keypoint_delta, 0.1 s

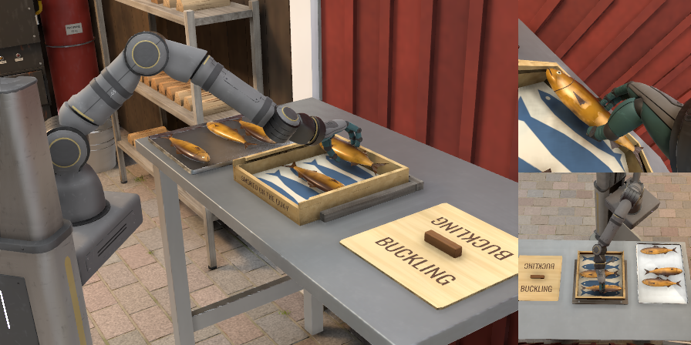R 171 604 1465, 41 87 28, 75 -49 45, 43, tips 13 10 104, 18 66 105, 4 66 105. Base. Camera 1525, -2 41 91, 100 5 0

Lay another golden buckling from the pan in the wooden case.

R502518503513494506491508493t501509499i500494499m500497499 B500500500
